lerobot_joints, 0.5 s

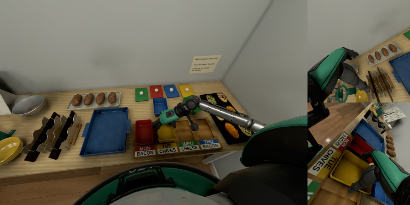R joints 13 57 -40 118 76 -57 -47, 317 -133 74, 0 1 -100, 12 99 1, 94, tips 14 -9 124, 24 102 126, 6 99 125, -10 43 56, -22 42 51. L joints 64 73 -23 103 76 -98 20, 445 400 484, -1 0 -100, -100 0 1, 96, tips 15 12 123, 21 -106 124, 4 -106 125, -13 -107 122, -28 -104 102. Torso joints 405. Base. Head -12 50. Camera 80 -16 609, 62 -13 -77, -21 -98 0
{"right_j1.pos": 12.7, "right_j2.pos": 56.6, "right_j3.pos": -40.4, "right_j4.pos": 117.7, "right_j5.pos": 76.0, "right_j6.pos": -57.3, "right_j7.pos": -46.9, "right_grip.pos": 98, "right_thumb_x.pos": 14.1, "right_thumb_y.pos": -8.8, "right_thumb_z.pos": 124.0, "right_index_x.pos": 23.7, "right_index_y.pos": 102.0, "right_index_z.pos": 125.6, "right_middle_x.pos": 6.0, "right_middle_y.pos": 98.8, "right_middle_z.pos": 125.4, "right_ring_x.pos": -9.9, "right_ring_y.pos": 43.4, "right_ring_z.pos": 55.6, "right_little_x.pos": -21.8, "right_little_y.pos": 41.5, "right_little_z.pos": 51.3, "left_j1.pos": 63.9, "left_j2.pos": 72.9, "left_j3.pos": -23.0, "left_j4.pos": 103.2, "left_j5.pos": 76.4, "left_j6.pos": -98.2, "left_j7.pos": 19.6, "left_grip.pos": 100, "left_thumb_x.pos": 15.1, "left_thumb_y.pos": 12.0, "left_thumb_z.pos": 123.1, "left_index_x.pos": 21.1, "left_index_y.pos": -105.7, "left_index_z.pos": 124.2, "left_middle_x.pos": 4.0, "left_middle_y.pos": -106.2, "left_middle_z.pos": 125.3, "left_ring_x.pos": -12.5, "left_ring_y.pos": -106.9, "left_ring_z.pos": 121.6, "left_little_x.pos": -28.1, "left_little_y.pos": -104.4, "left_little_z.pos": 102.2, "t1.pos": 404.5, "forward.pos": 0.0, "left.pos": 0.0, "turn_left.pos": 0.0, "pan.pos": -12.0, "tilt.pos": 50.0}

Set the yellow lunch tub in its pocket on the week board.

{"right_j1.pos": 12.3, "right_j2.pos": 55.9, "right_j3.pos": -40.9, "right_j4.pos": 116.4, "right_j5.pos": 75.6, "right_j6.pos": -56.6, "right_j7.pos": -48.0, "right_grip.pos": 83, "right_thumb_x.pos": 13.9, "right_thumb_y.pos": 7.3, "right_thumb_z.pos": 127.2, "right_index_x.pos": 23.0, "right_index_y.pos": 95.9, "right_index_z.pos": 127.3, "right_middle_x.pos": 5.4, "right_middle_y.pos": 90.5, "right_middle_z.pos": 126.0, "right_ring_x.pos": -10.0, "right_ring_y.pos": 43.7, "right_ring_z.pos": 55.3, "right_little_x.pos": -21.2, "right_little_y.pos": 40.7, "right_little_z.pos": 52.0, "left_j1.pos": 63.9, "left_j2.pos": 73.0, "left_j3.pos": -23.0, "left_j4.pos": 103.3, "left_j5.pos": 76.4, "left_j6.pos": -98.2, "left_j7.pos": 19.6, "left_grip.pos": 100, "left_thumb_x.pos": 15.1, "left_thumb_y.pos": 12.0, "left_thumb_z.pos": 123.1, "left_index_x.pos": 21.1, "left_index_y.pos": -105.7, "left_index_z.pos": 124.2, "left_middle_x.pos": 4.0, "left_middle_y.pos": -106.2, "left_middle_z.pos": 125.3, "left_ring_x.pos": -12.5, "left_ring_y.pos": -106.9, "left_ring_z.pos": 121.6, "left_little_x.pos": -28.1, "left_little_y.pos": -104.4, "left_little_z.pos": 102.2, "t1.pos": 404.5, "forward.pos": 0.0, "left.pos": -0.1, "turn_left.pos": 0.0, "pan.pos": -11.9, "tilt.pos": 50.0}
